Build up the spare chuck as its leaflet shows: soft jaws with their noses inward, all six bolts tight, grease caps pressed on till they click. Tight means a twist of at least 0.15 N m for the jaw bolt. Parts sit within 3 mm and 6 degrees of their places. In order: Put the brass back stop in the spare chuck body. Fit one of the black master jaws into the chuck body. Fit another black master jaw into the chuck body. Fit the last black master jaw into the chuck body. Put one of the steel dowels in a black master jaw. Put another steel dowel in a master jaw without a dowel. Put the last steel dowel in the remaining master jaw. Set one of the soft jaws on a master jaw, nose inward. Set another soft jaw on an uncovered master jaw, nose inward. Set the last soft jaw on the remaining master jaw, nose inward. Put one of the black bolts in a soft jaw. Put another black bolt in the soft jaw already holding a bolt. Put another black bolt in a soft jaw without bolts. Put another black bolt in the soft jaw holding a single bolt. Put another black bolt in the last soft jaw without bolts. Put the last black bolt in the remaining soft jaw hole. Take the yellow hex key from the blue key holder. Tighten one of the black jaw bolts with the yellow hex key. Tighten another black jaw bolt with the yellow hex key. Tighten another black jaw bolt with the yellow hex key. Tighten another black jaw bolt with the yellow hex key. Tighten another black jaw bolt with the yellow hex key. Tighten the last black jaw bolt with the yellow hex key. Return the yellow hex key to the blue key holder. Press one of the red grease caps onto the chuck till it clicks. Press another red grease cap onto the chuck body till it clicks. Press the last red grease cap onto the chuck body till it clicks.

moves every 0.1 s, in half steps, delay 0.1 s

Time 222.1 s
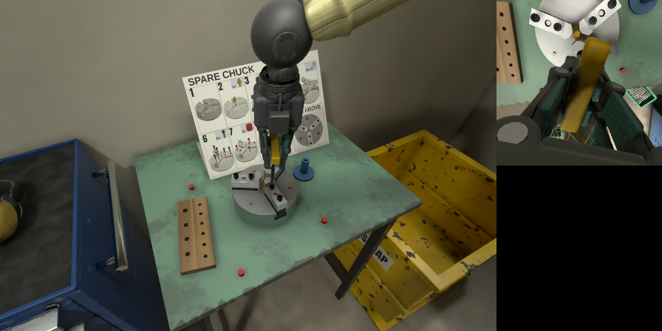C545 R510591345500600501600500509016e620483341

R503500501500430500500
R502500499499472498500
hold
hold
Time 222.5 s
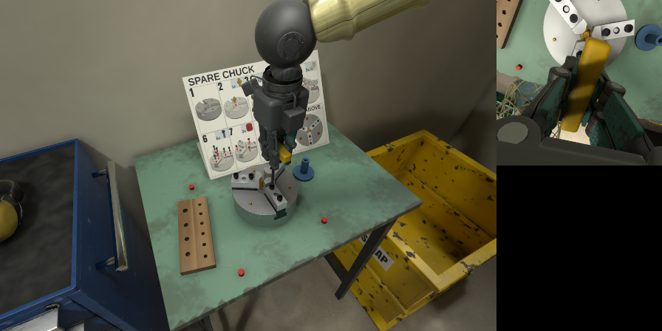C545 R511591345500600501587500549016e623489343

hold
hold
R500502500
R500506500
